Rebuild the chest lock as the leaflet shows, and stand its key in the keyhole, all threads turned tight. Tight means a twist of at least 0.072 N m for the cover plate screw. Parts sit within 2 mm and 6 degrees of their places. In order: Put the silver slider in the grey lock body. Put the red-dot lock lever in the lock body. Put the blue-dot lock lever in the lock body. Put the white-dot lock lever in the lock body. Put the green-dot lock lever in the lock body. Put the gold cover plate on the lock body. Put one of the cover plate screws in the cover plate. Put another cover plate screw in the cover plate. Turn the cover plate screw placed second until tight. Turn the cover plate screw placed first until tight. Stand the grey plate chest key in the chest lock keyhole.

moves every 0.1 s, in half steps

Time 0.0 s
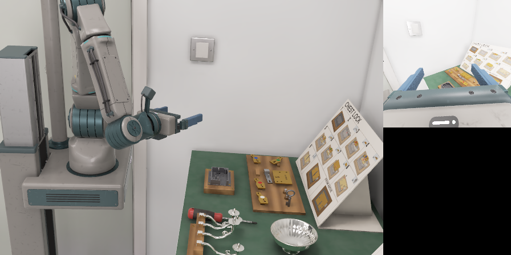C524 R500619549560507580580492441110e433548549

hold
B495500500
B485500500
B475500500
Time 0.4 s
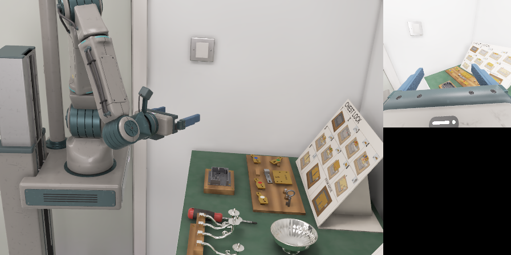C524 R496619549559507580580493441110e431548549

B475500500
B486500500
hold
hold
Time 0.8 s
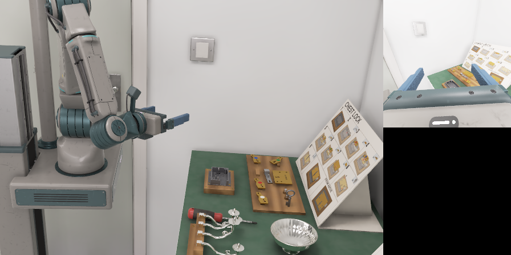C524 R491619548560507580580493441110e424548549

hold
hold
hold
hold
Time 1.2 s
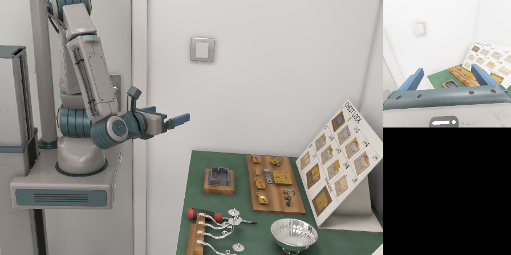C524 R491619548559507580580492441110e424548549

hold
hold
R500492500e500492500
R500476500e500476500
R500458500e500460502
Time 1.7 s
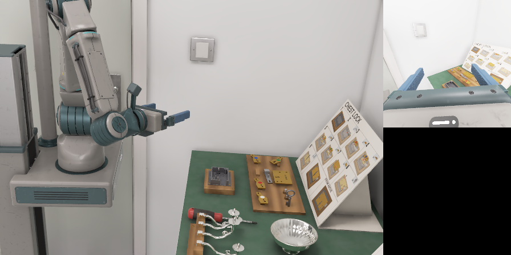C524 R491616548560507580580493441110e424546549

R500448500e501452506
R500446500e500452508
R500450500e499454506
R500454500e500456502
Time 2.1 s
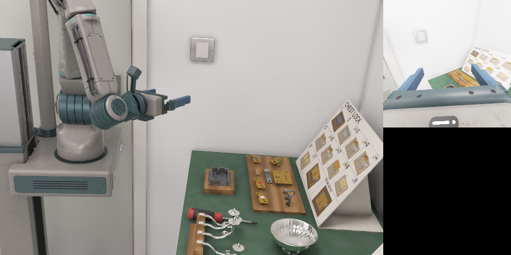C524 R491605548559507580580492441110e424536550

R500456500e500456500
R500458500e500456498
R500464500e500458492
R500478500e501468486
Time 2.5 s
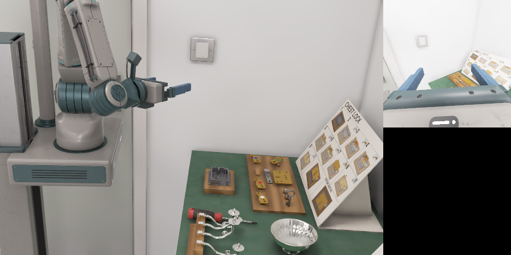C524 R491597548560507580580492441110e424528550

hold
hold
hold
hold
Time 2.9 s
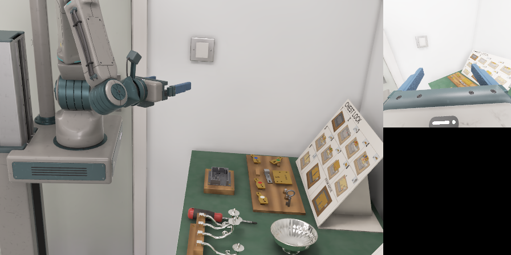C524 R491597548560507580580492441110e424526548

R500498500
R507500506500498500500
R519506516498496502500
R538516531493488505492
R558526547488480508500
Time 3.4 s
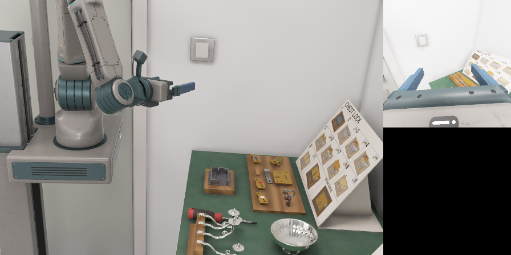C524 R495598551556509582583492444102e426526548

R577536563481470510492
R589542574475460513500
R595546582466450515493
R596548580461444512500
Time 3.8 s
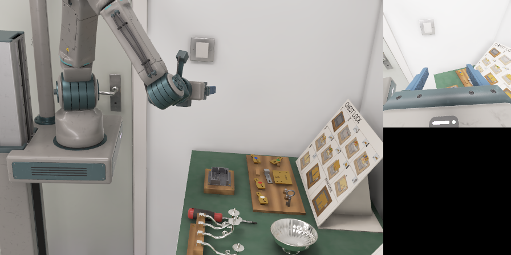C524 R512606566530528591595493470087e437530542

R596550578455438509492
R596550576452434504500
R599550574447430497492
R599550572447426491500
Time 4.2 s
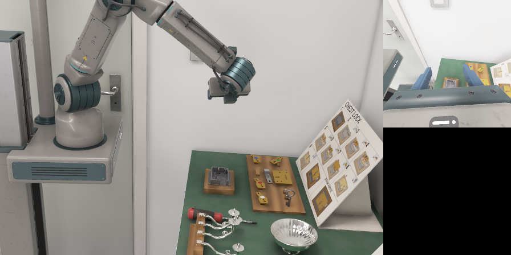C524 R531616581487557581598495519071e462540541

R600550568448426483493
R603552565450426475500
R603556563453426470492
R602566560458426465500
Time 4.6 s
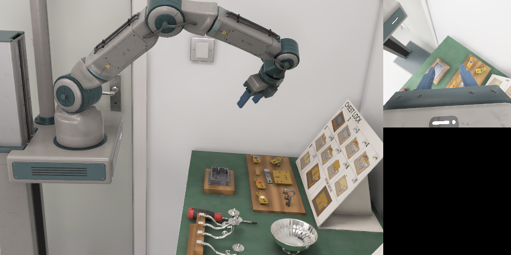C524 R551627595465583543574496567056e488554556

R597580555465428462493e579574592
R589598545472432459500e559566578
R574614536478436459492e540552560
R558628527484442460500e525538538
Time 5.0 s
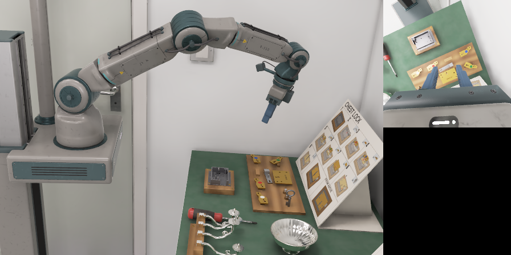C524 R569646606477597510533498594041e502568572

R539630517489448465494e514528519
R522624505492458470500e513522505
R511610498497468477496e511522498
R503592495499480485500e511524496
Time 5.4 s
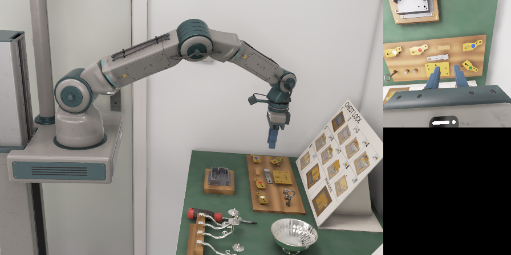C524 R575671608496600500503500600031e505574575

R501570496500488492500
R500546498
R498528498
hold
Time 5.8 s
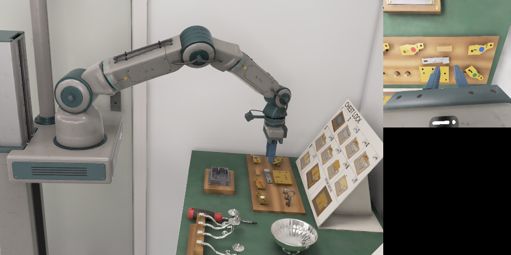C524 R575682608500600500498500600031e507579575

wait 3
R500500500
hold
hold
R496516499
R492534498
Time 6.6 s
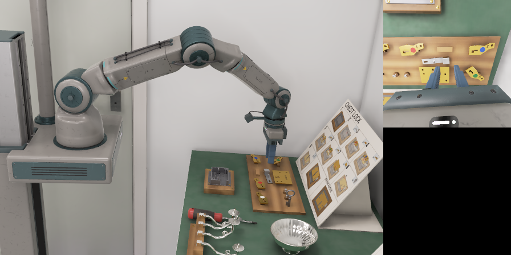C524 R575683608500600500498500600031e507579575

R490546498500498500500
R492544498
R496534499
R498524500
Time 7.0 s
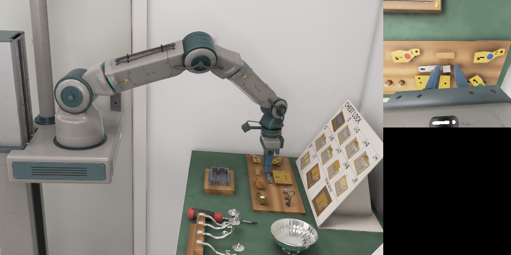C524 R573692607500600500497500600031e509583575

R500512500
hold
hold
R500500500500500500469
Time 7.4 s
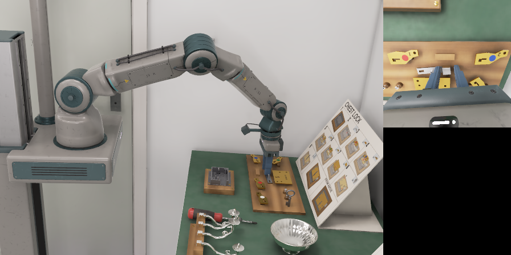C524 R573694607500600500497500600031e509584575

hold
hold
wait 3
R500480498500494500500
R498458498500484500500
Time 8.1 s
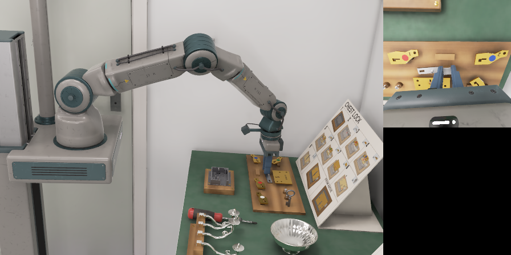C524 R573693607500600500496500600017e509583575

R490434492500454500500
R477426485500422500500e477452454
R467434475500400500500e472452439
R456452466500392500500e471460435
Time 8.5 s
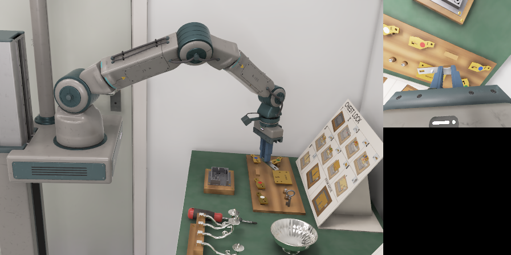C524 R571680605501600500459500591017e504574567

R451474463500390502500e472470437
R449488463500388502500e474480437
R451494463500388500500e476486438
R451498463500388500500e475492435
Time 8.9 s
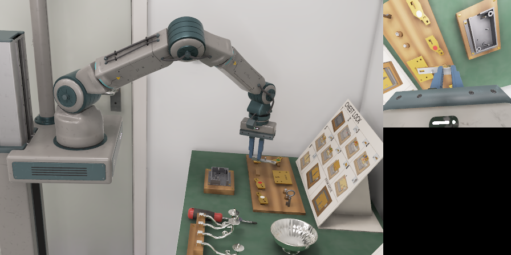C524 R559676597500600500403500526017e499569554

R452498465498390500500e474496437
R450498465498390500500
R451498463500388500500
R447498460500388500500
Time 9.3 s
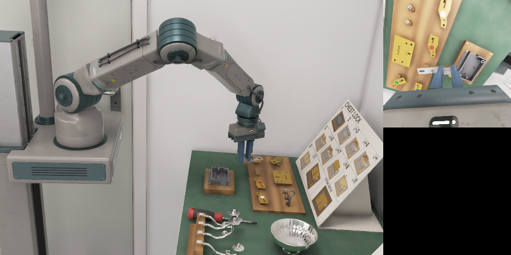C524 R549675589500600500414500449017e493568542

R443498459500390502500e465502433
R442500457500394502500e463504435
R444508457500408500500e463506441
R449518463500426500500e469508453
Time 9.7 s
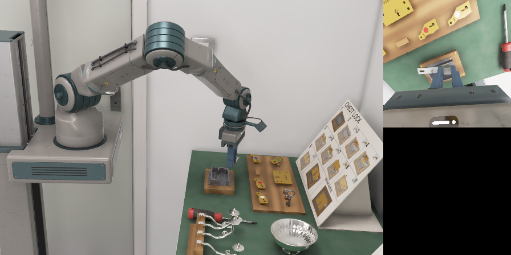C524 R538676580500600500470500405017e485568529

R466524478500454500500e486512470
R488524491500478500500
R498516500500492500500
R500506500
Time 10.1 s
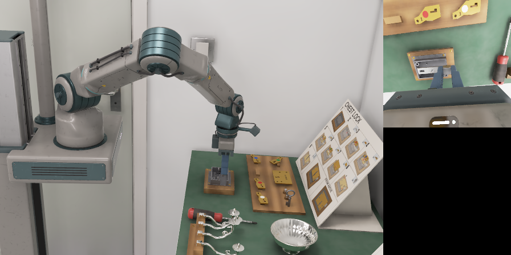C524 R534680578500600500492500400017e484570525

hold
hold
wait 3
R500502500
R500506500
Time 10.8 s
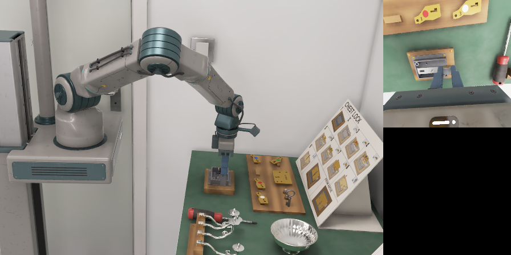C524 R533680578500600500492500400017e484571525

R500510500
R500512498
R500512498
R500510500500498500500
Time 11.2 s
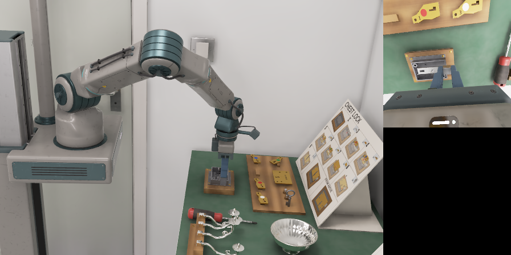C524 R533683577500600500492500400017e485572525

R500510500
R500510500
R500510498
R498510498
